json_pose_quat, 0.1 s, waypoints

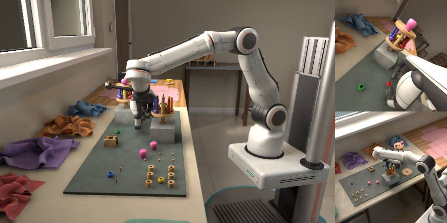R 618 -83 18, 0 0 -100, -27 -96 1, 13, tips 24 42 155, 25 91 157, 9 62 106, -14 57 93, -30 56 85. Base. Camera 745 937 410, -23 -93 -30, -97 23 1
{"arm": {"position": [0.618, -0.083, 0.018], "rotation": [0.003, 0.991, -0.136, -0.002], "gripper": 0.013, "thumb": [0.024, 0.042, 0.155], "index": [0.025, 0.091, 0.157], "middle": [0.009, 0.062, 0.106], "ring": [-0.014, 0.057, 0.093], "little": [-0.030, 0.056, 0.085]}, "base": [0.000, 0.000, 0.000]}

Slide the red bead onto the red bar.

{"arm": {"position": [0.618, -0.082, 0.013], "rotation": [0.001, 0.991, -0.133, 0.000], "middle": [0.008, 0.062, 0.105], "ring": [-0.014, 0.058, 0.093], "little": [-0.030, 0.056, 0.084]}}
